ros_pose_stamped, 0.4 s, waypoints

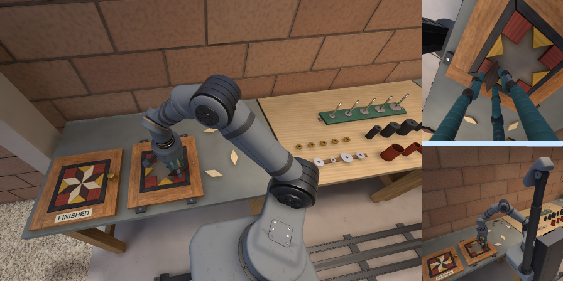R 429 227 64, 2 -7 -100, 24 97 -6, 41. Base. Head -10 52. Camera 14 156 767, 61 -11 -79, -17 -99 0
pose: {position: {x: 0.4288, y: 0.2266, z: 0.0645}, orientation: {x: 0.118, y: 0.992, z: -0.033, w: 0.012}}
gripper: {position: 0.0411}
base: {forward: 0.0000, left: 0.0000, turn_left: 0.000}
head: {pan: -0.173, tilt: 0.908}

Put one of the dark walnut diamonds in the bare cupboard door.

pose: {position: {x: 0.4539, y: 0.3133, z: 0.0612}, orientation: {x: 0.071, y: 0.997, z: -0.036, w: 0.018}}
gripper: {position: 0.0355}
base: {forward: 0.0000, left: -0.0001, turn_left: 0.000}
head: {pan: -0.175, tilt: 0.907}
